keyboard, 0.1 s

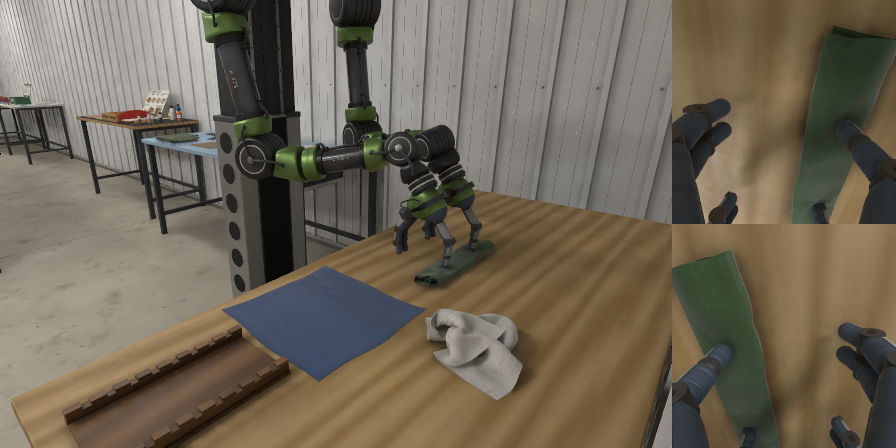R 191 387 872, -2 100 2, -73 -3 69, 96, tips 0 -57 146, 12 55 147, -12 55 147. L 276 387 962, -2 100 2, 73 3 -68, 95, tips 0 57 145, 12 -55 147, -12 -56 147. Base. Camera 1279, 0 34 94, 100 1 0

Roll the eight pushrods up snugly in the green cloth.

R> a2 w1 x1 L> a1 w2 x1
